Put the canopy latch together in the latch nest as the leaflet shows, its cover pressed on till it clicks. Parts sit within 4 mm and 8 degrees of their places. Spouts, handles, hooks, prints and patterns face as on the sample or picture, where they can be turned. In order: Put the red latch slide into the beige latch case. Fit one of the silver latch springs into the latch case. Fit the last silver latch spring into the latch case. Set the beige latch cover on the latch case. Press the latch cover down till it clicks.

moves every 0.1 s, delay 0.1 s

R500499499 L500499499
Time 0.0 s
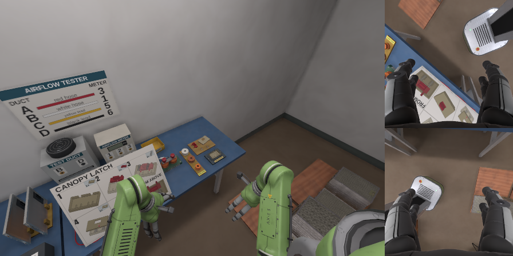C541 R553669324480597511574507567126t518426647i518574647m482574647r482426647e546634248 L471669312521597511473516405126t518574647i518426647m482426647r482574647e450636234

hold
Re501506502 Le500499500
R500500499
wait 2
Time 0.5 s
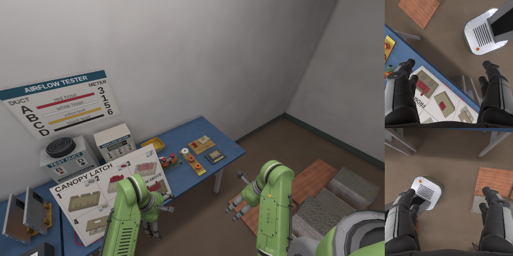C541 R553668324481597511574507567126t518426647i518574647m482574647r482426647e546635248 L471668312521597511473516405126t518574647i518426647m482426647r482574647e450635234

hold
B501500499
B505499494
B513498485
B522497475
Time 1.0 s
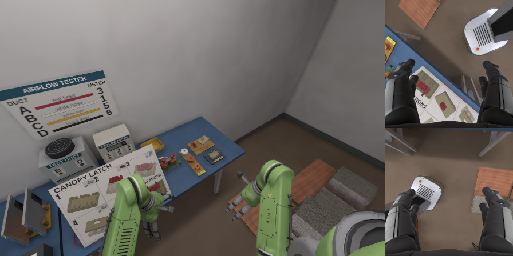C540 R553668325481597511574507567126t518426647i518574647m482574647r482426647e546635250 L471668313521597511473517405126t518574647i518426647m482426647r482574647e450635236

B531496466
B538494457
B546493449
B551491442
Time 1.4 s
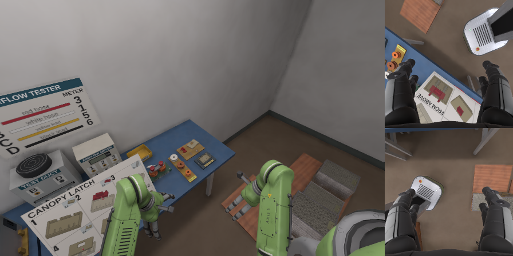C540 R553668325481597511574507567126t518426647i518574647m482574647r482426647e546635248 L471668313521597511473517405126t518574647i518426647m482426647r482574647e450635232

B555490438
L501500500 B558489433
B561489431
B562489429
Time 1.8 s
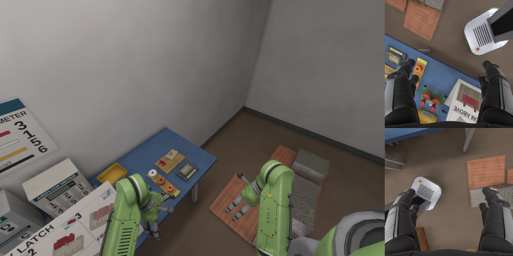C540 R553668324481597511574507567126t518426647i518574647m482574647r482426647e546635249 L471668312521597511473516405126t518574647i518426647m482426647r482574647e450635234

B563489429
B561489430
B559489434
B555490438
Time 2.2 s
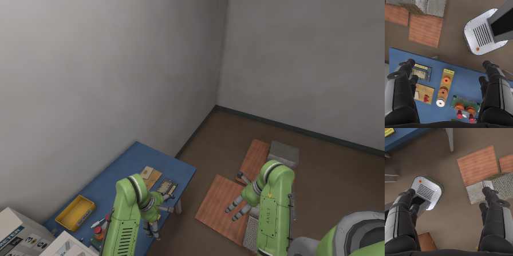C541 R553668324481597511574507567126t518426647i518574647m482574647r482426647e547635248 L471668312521597511473516405126t518574647i518426647m482426647r482574647e451635233

B550491443
B543493450
B536494458
B529496467
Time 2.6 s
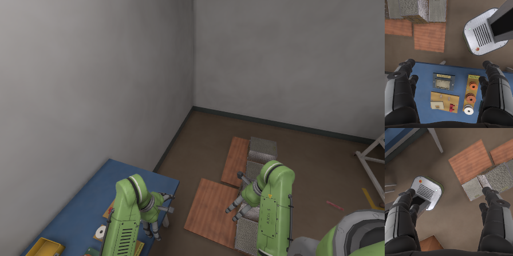C541 R553668323480597511574508567126t518426647i518574647m482574647r482426647e546635245 L471668311521597510473516405126t518574647i518426647m482426647r482574647e450635230

B521497476
B512499486
hold
hold
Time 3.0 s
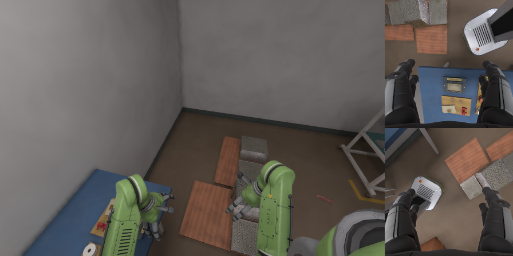C541 R553668323480597511574508567126t518426647i518574647m482574647r482426647e546635246 L471668311521597510473516405126t518574647i518426647m482426647r482574647e450635232

hold
hold
hold
hold
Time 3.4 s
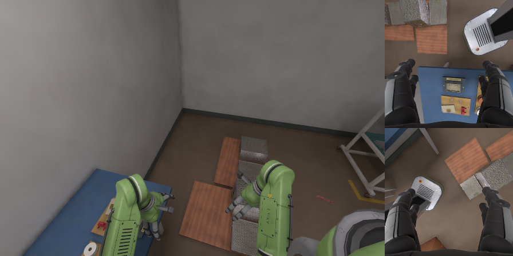C540 R553668325480597511574507567126t518426647i518574647m482574647r482426647e546635249 L471668312521597511473517405126t518574647i518426647m482426647r482574647e450635235

hold
hold
hold
hold
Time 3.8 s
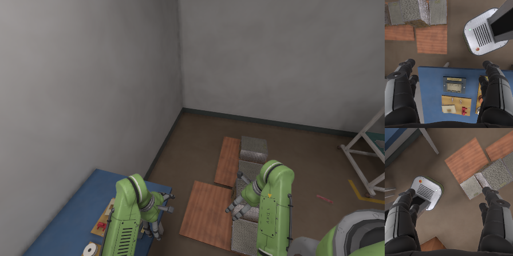C541 R553668324480597511574507567126t518426647i518574647m482574647r482426647e546635248 L471668312521597511473516405126t518574647i518426647m482426647r482574647e450635234

R500499498
hold
hold
hold
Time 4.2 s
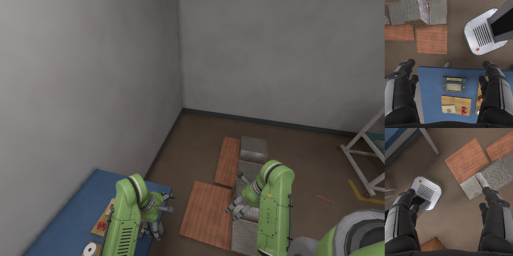C540 R553668324480597511574507567126t518426647i518574647m482574647r482426647e546635248 L471668312521597511473516405126t518574647i518426647m482426647r482574647e450635234

hold
L497502499499506499500t500495500i500505500m500505500r500495500
L493505500498513499500t500490500i500510500m500510500r500490500
L489508502498517499500t500488500i500512500m500512500r500488500
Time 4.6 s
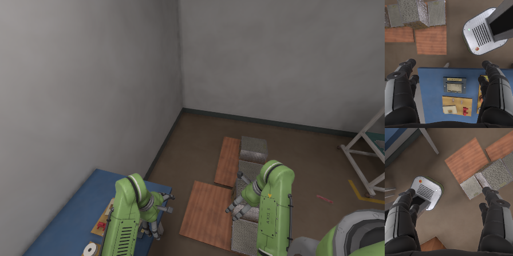C541 R553668324480597511574507567126t518426647i518574647m482574647r482426647e546635248 L470668312522597509468516407126t518571647i518429647m482429647r482571647e450635234

L486510503498519499500t500490500i500511500m500511500r500489500
L484511503497519499500t500493500i500511500m500511500r500489500
L481511502497519499500t500495500i500511500m500511500r500489500
L479511501497519499500t500495500i500511500m500511500r500489500
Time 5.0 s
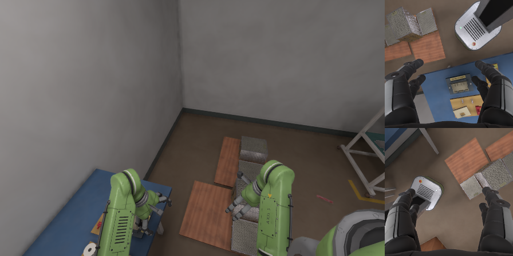C541 R553668324480597511574507567126t518426647i518574647m482574647r482426647e546635248 L463673313525597497442513419096t518557647i518446647m482446647r482554647e449631240

L476512501497519500500t500494500i500511499m500511499r500489499
L473513501497520500500t500493500i500511494m500511494r500489494
L471513500497520500500t500492500i500512489m500512489r500488489
L468513500497519500500t500491498i500512485m500512485r500489485
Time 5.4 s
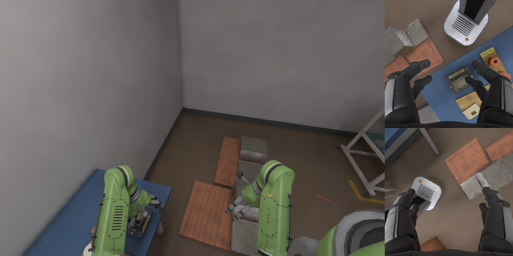C541 R553668324480597511574507567126t518426647i518574647m482574647r482426647e546635248 L454678314524596487424510435076t518550647i518459643m482459643r482541643e448629245

L466514499497519501500t500491494i500504493m500504493r500496493
L464515499497519501500t500491491i500503494m500503494r500497494
L462516499497520502500t500491489
L459516499497520502500t500496494
